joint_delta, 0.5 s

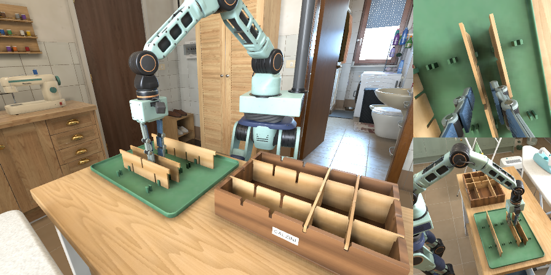R joints 22 49 -3 81 3 51 -105, 567 -233 79, 0 0 -100, 98 -20 0, 30. Torso joints 403. Base. Camera 1035 201 364, -83 -43 -36, -45 89 -4

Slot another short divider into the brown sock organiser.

R501504501502500493500470 B500500500
